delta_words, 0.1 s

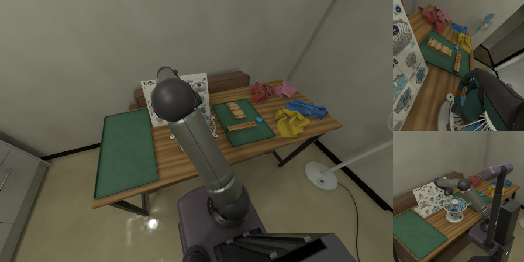R -17 515 577, 4 100 0, 100 -4 3, 3, tips 18 33 107, 19 58 108, 7 44 63, -10 42 56, -22 41 51. Base. Camera 708, 0 79 61, 100 0 0

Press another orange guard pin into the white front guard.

R down 4 near 1 close 3t503516490i503484490m500500500r500501501l500500500 B500500500
